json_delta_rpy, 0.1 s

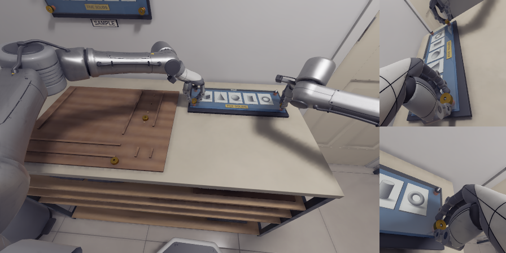R 714 -335 48, 0 0 -100, 93 -36 0, 16, tips 16 36 133, 27 67 135, 7 69 135, -11 47 60. L 707 52 47, 0 0 -100, -40 91 0, 15, tips 16 -34 133, 26 -67 135, 6 -65 135, -11 -46 60. Base. Camera 135 7 510, 66 7 -75, 11 -99 0

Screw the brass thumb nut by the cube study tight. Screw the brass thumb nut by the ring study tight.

{"right": {"position": {"x": 0.5, "y": 0.5, "z": -0.2}, "rotation": {"roll": 0.1, "pitch": 0.0, "yaw": -9.0}, "grip": 0.01}, "left": {"position": {"x": 0.0, "y": -0.4, "z": 0.6}, "rotation": {"roll": 0.1, "pitch": -0.1, "yaw": -9.2}, "grip": 0.00, "index": {"index_x": -0.3, "index_y": 1.0, "index_z": -0.7}, "middle": {"middle_x": 0.4, "middle_y": -1.1, "middle_z": 0.9}}}
